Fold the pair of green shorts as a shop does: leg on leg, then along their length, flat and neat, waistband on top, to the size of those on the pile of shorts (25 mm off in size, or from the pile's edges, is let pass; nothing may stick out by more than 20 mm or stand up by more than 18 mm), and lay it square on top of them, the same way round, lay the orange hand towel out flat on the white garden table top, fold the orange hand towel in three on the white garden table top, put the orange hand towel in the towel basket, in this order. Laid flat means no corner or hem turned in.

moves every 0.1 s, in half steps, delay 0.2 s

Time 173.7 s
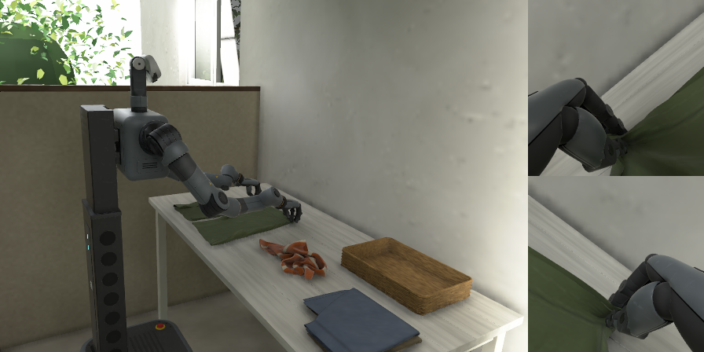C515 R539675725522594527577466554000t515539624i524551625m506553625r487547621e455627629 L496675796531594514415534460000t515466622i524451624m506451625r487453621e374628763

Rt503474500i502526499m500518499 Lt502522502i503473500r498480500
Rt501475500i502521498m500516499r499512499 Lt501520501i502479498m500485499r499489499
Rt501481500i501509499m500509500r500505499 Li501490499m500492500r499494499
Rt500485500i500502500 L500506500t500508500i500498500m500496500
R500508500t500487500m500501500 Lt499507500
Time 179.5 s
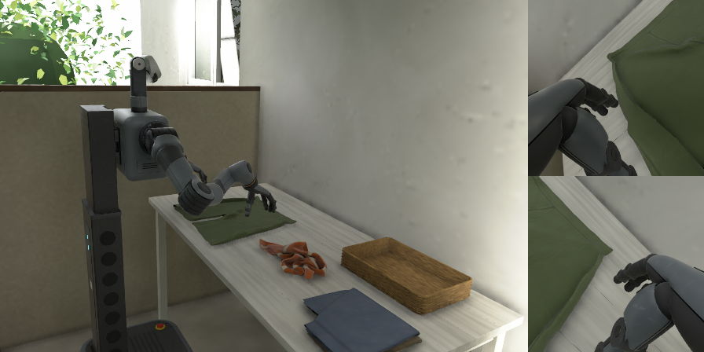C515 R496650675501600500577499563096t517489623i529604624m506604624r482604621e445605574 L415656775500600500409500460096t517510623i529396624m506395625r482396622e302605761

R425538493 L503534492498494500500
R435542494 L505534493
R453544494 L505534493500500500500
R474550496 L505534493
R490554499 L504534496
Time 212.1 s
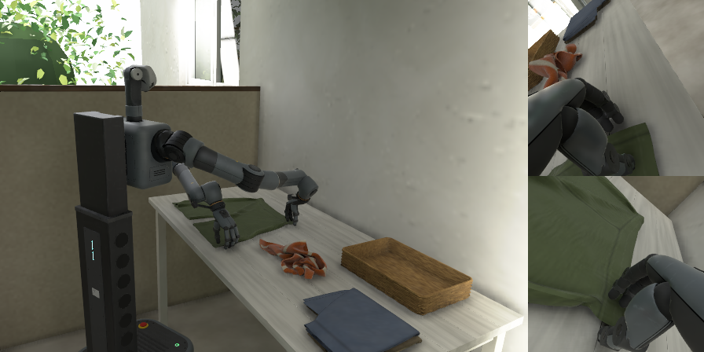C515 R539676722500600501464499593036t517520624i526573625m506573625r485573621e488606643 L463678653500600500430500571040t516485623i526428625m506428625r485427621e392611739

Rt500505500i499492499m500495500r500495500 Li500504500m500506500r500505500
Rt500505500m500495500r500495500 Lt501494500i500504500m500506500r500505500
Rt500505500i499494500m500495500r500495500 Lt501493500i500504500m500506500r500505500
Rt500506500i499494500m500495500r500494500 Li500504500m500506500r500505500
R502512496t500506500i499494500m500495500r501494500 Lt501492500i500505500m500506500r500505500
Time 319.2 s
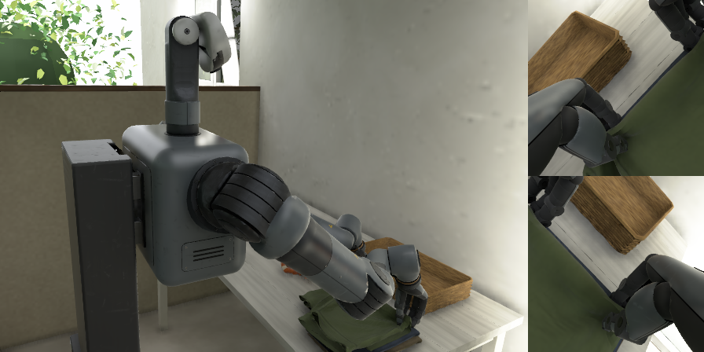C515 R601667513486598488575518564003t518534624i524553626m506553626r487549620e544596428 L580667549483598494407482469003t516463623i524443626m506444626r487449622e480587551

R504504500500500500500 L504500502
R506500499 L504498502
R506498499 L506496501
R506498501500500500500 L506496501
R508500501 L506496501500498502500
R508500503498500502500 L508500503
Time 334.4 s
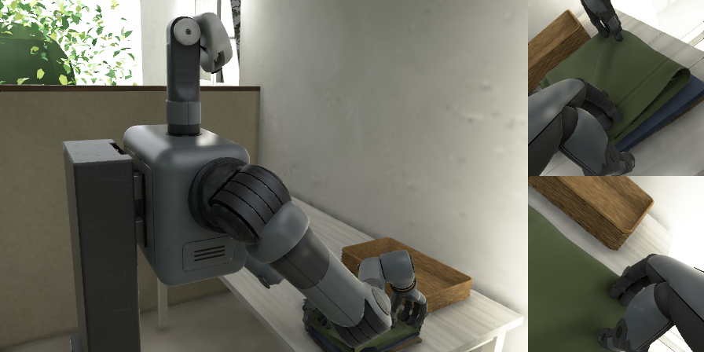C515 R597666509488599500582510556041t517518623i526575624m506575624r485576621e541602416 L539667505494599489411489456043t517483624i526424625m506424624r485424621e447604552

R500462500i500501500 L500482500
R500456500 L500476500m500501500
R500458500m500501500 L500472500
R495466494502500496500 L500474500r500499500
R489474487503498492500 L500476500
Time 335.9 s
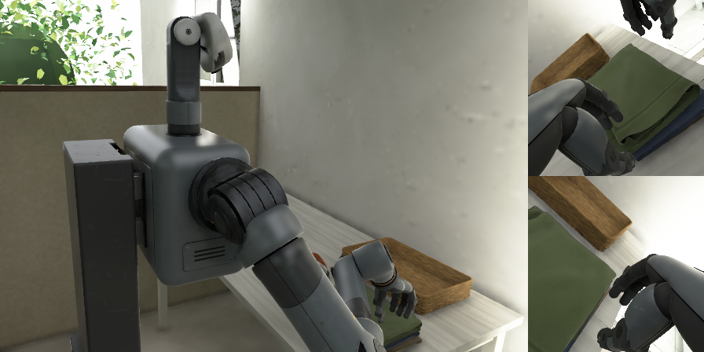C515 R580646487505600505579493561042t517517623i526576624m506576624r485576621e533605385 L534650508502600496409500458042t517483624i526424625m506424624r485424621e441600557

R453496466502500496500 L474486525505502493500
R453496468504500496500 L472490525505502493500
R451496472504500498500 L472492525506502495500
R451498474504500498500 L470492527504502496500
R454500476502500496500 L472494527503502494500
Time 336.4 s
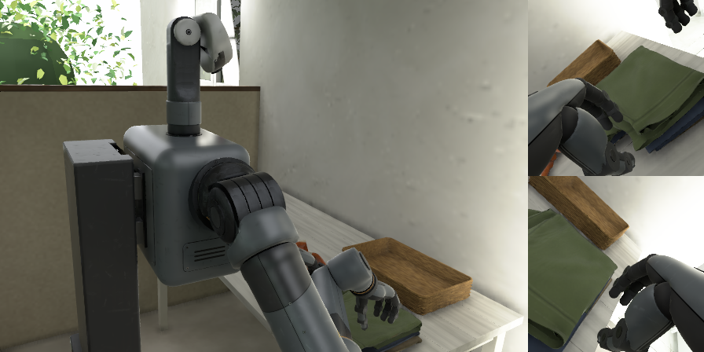C515 R567644477510599508578487561042t517517623i526576624m506576624r485576621e523605371 L528646515507600501408507461042t517483624i526424625m506424624r485424621e432594562

R454500478502500496500e471492471 L472496527504502496500
R456500480502500498500 L472498527504502496500
R462502483502500498500 L476500522504502496500
R477504490 L485502513
hold
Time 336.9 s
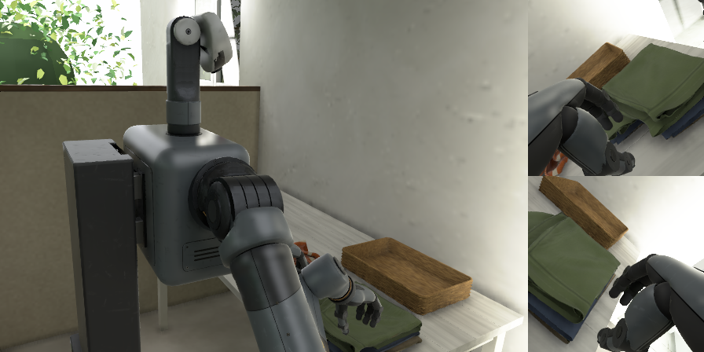C515 R554643471513599510578483560042t517517623i526576624m506576624r485576621e514604363 L520644522512599504408513463042t517483624i526424625m506424624r485424621e421586565

hold
hold
R500502500
hold
B500500504
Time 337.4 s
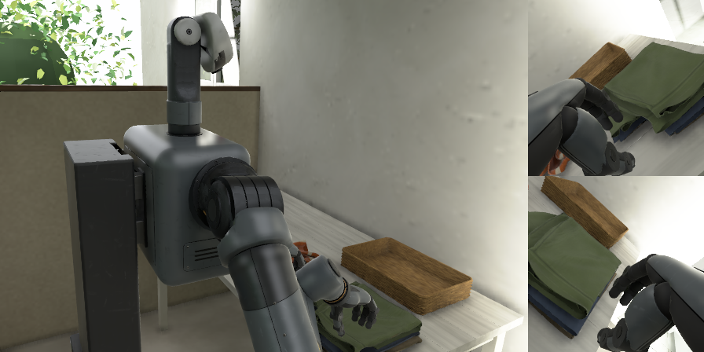C515 R552644470514599510578483560042t517517623i526576624m506576624r485576621e512604361 L519644523512599505408513463042t517483624i526424625m506424624r485424621e419583566

B500500510
L500502500 B500500519
B500500526
R498502502 B500500533
L498502502 B500500539
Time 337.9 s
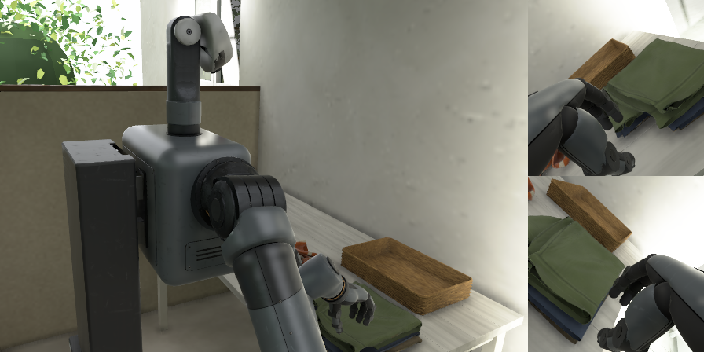C515 R551644474513599511576483563042t517517623i526576624m506576624r485576621e514604363 L516644526512599505409513460042t517483624i526424625m506424624r485424621e416584565

B500500545
L498502500 B500500551
R500502502 B500500557
B500500561
B500500566
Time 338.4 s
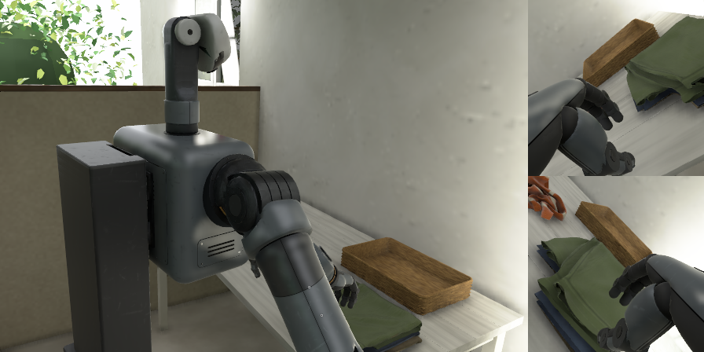C515 R545644492511599513564483575042t517517623i526576624m506576624r485576621e526604375 L501644536511599507418513445042t517483624i526424625m506424624r485424621e397583558

B500500571
B500500575
B500500577
B500500579
B500500582
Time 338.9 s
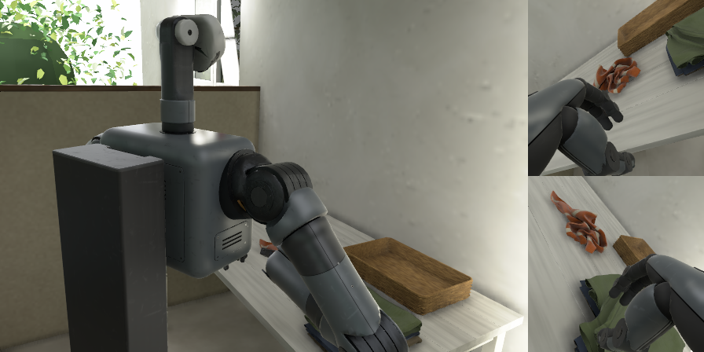C515 R529644516507599515542483589042t517517623i526576624m506576624r485576621e542604398 L475644547509599510435513425042t517483624i526424625m506424624r485424621e370583542

L498502500500498500500 B500500584
Le501496506 B500500583
B500500583
R500500500 B500500582
B500500580
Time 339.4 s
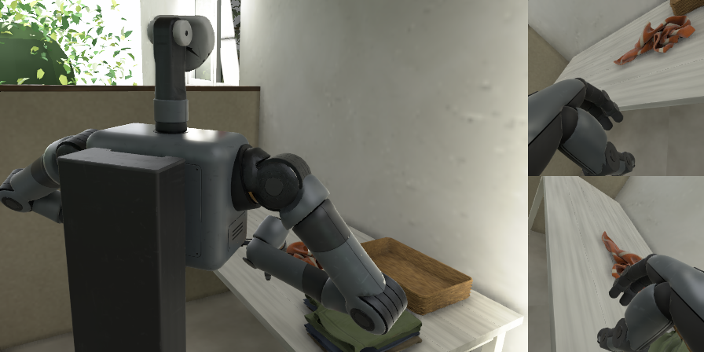C515 R503644538502599517512483598042t517517623i526576624m506576624r485576621e552604429 L442644551505599512462513408042t517483624i526424625m506424624r485424621e344583514

B500500579
B500500575
B500500572
B500500569
L502500500 B500500564
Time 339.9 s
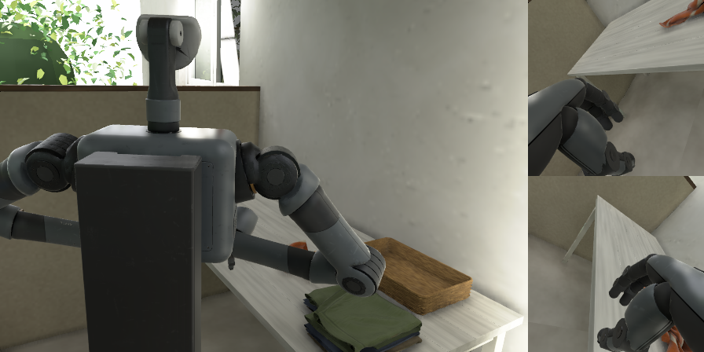C515 R473643551497599517483483597042t517517623i526576624m506576624r485576621e552604461 L411644545502599513491513401042t517483624i526424625m506424624r485424621e328583480

B500500559
B500500553
R502502500 B500500547
B500500541
B500500535
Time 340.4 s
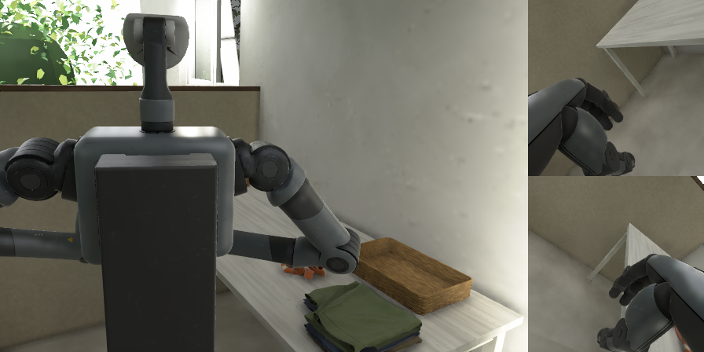C515 R449643554493599516461483591042t517517623i526576624m506576624r485576621e545604486 L389644534498599513514513402042t517483624i526424625m506424624r485424621e323583451

L502502502 B500500528
B500500521
R502502500 B500500513
L502502500500502502500 B500500507
B502500501
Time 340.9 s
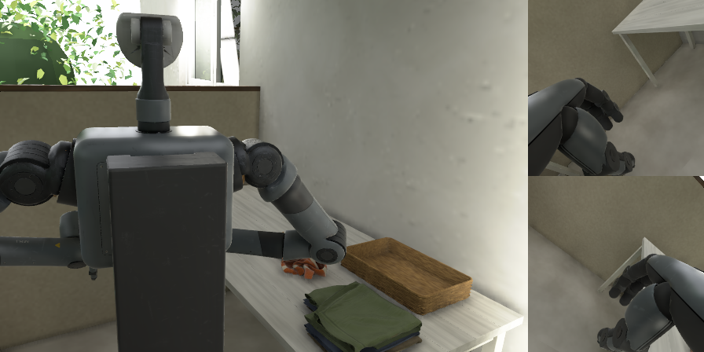C515 R437644553492599515451483586042t517517623i526576624m506576624r485576621e540604498 L380644527497599513525513404042t517483624i526424625m506424624r485424621e324583436

L500502500500500500500 B508500499
B516500499
B524500500
B531500500
B538500500
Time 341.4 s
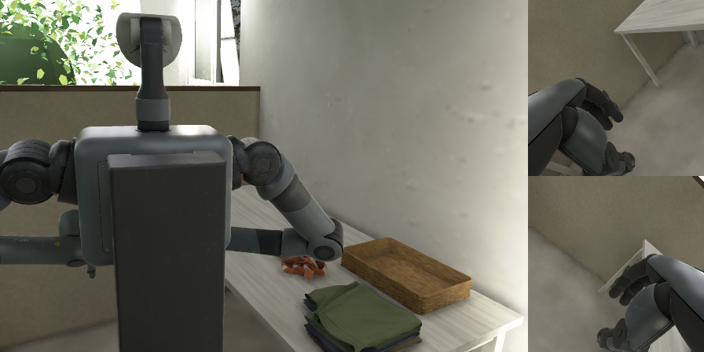C515 R435643557491598515451483585042t517517623i526576624m506576624r485576621e538604502 L378643531496599513525514404042t517483624i526424625m506424624r485424621e323583437

B543500500
L500502502 B549500500
B554500500
B559500500
B563500500
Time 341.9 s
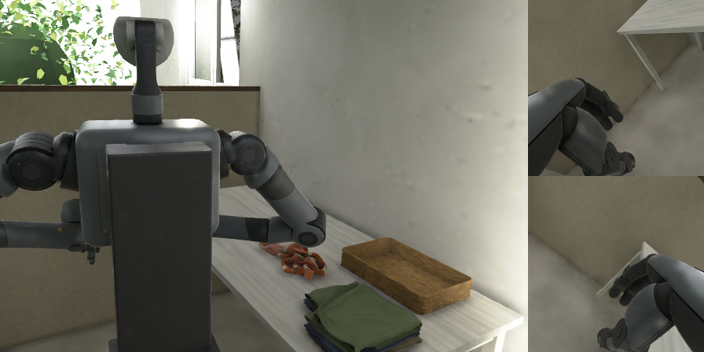C515 R426643579491598515451483585042t517517623i526576624m506576624r485576621e530604522 L370643553496599513525514404042t517483624i526424625m506424624r485424621e315583458

B566500500
B569500501
B569500501
B570500500
B570500500
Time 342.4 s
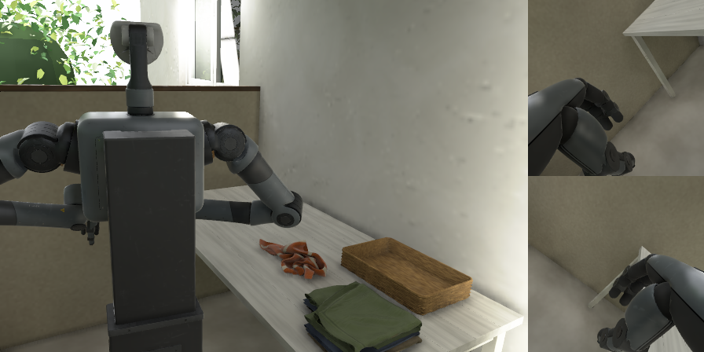C515 R413644613491599515450483585042t517517623i526576624m506576624r485576621e518604555 L357644587496599513525514404042t517483624i526424625m506424624r485424621e302583491

B569500500
B567500500
B566500500
B562500501
B558500501
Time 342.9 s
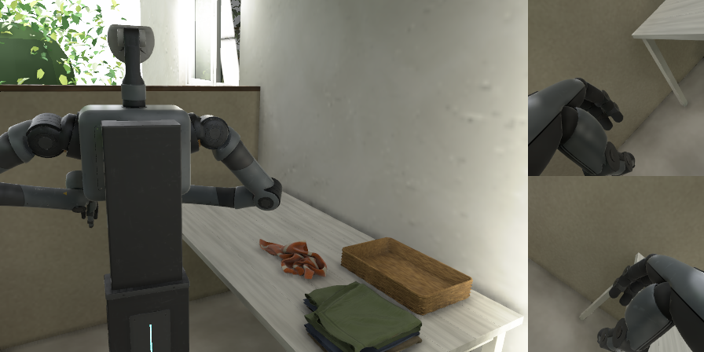C515 R399644649491599515450483585042t517517623i526576624m506576624r485576621e504604591 L343644623496599513525513404042t517483624i526424625m506424624r485424621e289583527

B552500500
B548500500
B542500500
B536500500
B529500500
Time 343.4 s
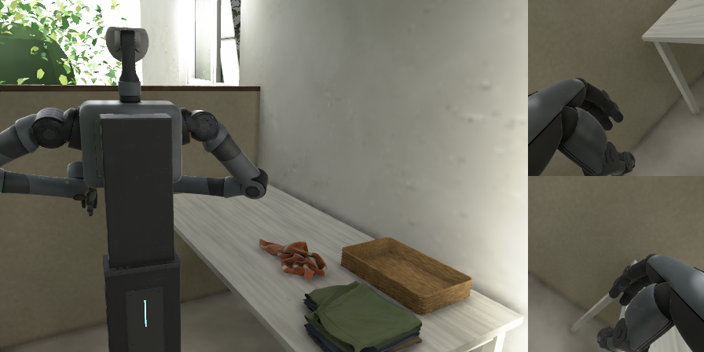C515 R389644677491599515450483585042t517517623i526576624m506576624r485576621e493604620 L332644651497599513525513404042t517483624i526424625m506424624r485424621e277583555

B521500500
B514500500
B507500500
B501500498
B499500492
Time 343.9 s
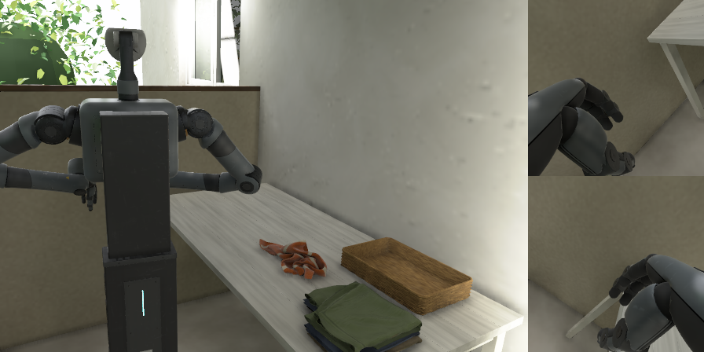C515 R384644689491599515450483585042t517517623i526576624m506576624r485576621e487604634 L327644662497599513525513404042t517483624i526424625m506424624r485424621e272583569

B500500484
B500500475
R502504504 B500500468
L502502502 B500500462
B500500455
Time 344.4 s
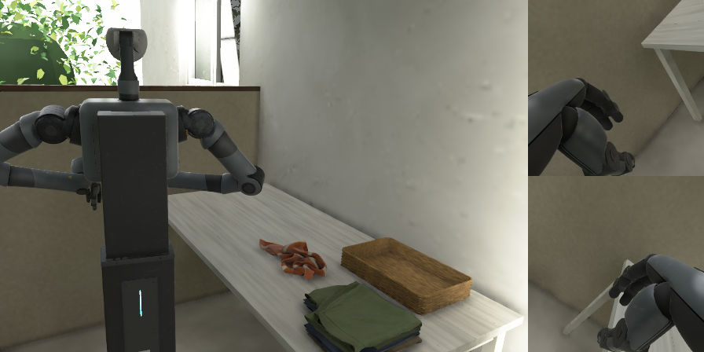C515 R390644689492599515455483588042t517517623i526576624m506576624r485576621e489604630 L332644665497599513520514403042t517483624i526424625m506424624r485424621e272583574

B500500450
B500500445
B500500439
R502502500 B500500434
L502502502 B500500430
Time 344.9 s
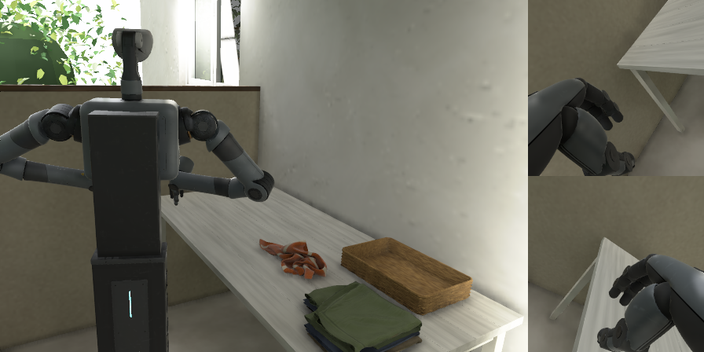C515 R410644688495599516472483595042t517517623i526576624m506576624r485576621e497604613 L349644676500599514501514401042t517483624i526424625m506424624r485424621e273583596

B500500427
B500500422
B500500420
B500500418
B500500418
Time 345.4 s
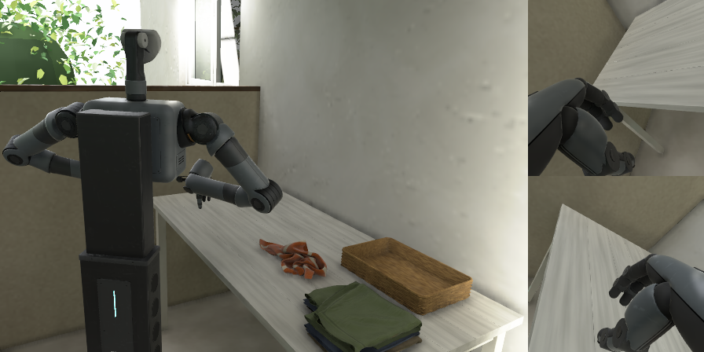C515 R440644679500599517499483599042t517517623i526576624m506576624r485576621e502604584 L377644685503599513474514404042t517483624i526424625m506424624r485424621e281584629

B500500417
B500500416
B500500418
B500500421
B500500421
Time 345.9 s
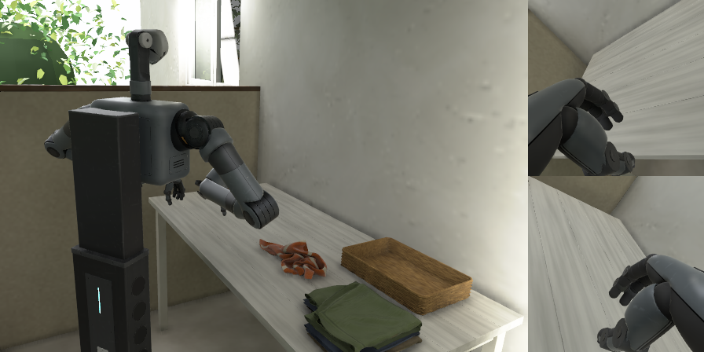C515 R468644660505599516530483594042t517517623i526576624m506576624r485576621e497604551 L411644685507599511445513417042t517483624i526424625m506424624r485424621e302584662

B500500424
B500500429
B500500434
B500500438
L498502500 B500500442
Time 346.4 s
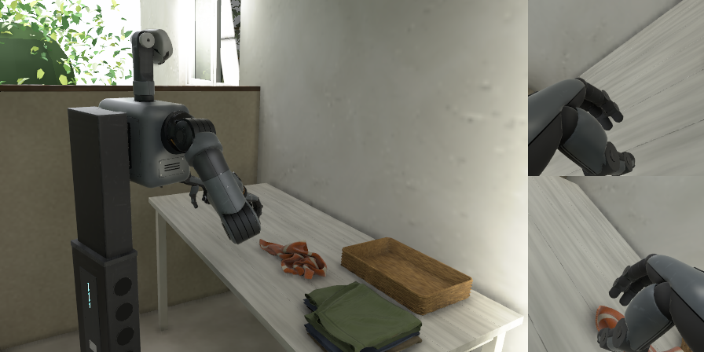C515 R488644636510599514556483581042t517517623i526576624m506576624r485576621e484604522 L440644677510599509424513436042t517483624i526424625m506424624r485424621e330584685

B500500449
B500500456
R498502502 B500500462
B500500468
B500500475
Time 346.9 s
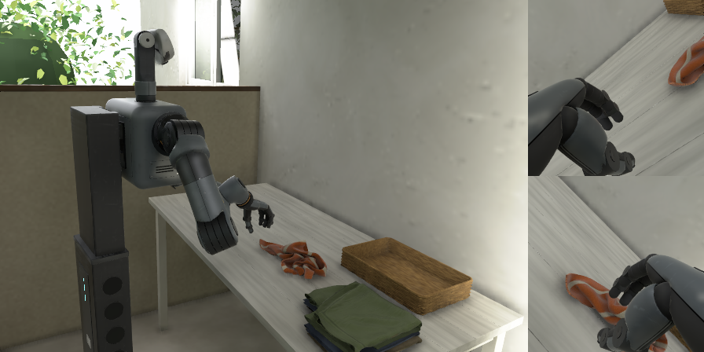C515 R497644617512599512571483569042t517517623i526576624m506576624r485576621e470604505 L458644666512599507413513453042t517483624i526424625m506424624r485424621e353584697

L498502502 B500500482
B500500490
hold
hold
R509500489 L512502499500492500500 B500500500
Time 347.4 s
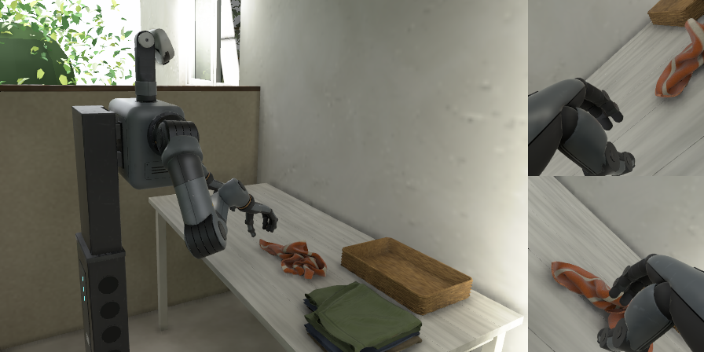C515 R499644609513599511576483563042t517517623i526576624m506576624r485576621e463604499 L464644661512599506410514460042t517483624i526424625m506424624r485424621e363583700

R520498476 L526502496498482502500
R525500471498500502500 L533502493498478502500
R527500471 L535504493498478502500
R529498471500502500500 L534504495498476502500
R529496471500502500500 L534504497498474502500
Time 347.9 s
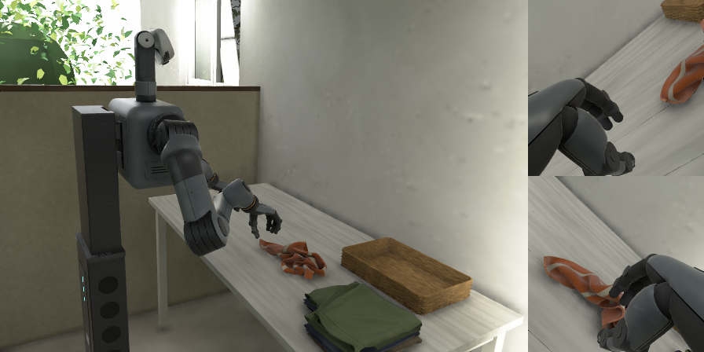C515 R504643605512599510576484563042t517517623i526576624m506576624r485576621e464601495 L469644660511599506416512448042t517483624i526424625m506424624r485424621e369590698

R530498473498502502500 L534504497498474502500
R534498475 L536506495498474502500
R536498475 L538506494498472502500e555530471
R536500475498502502500 L536506495498472502500e555526471
R536500477 L536508495498472502500e553526465
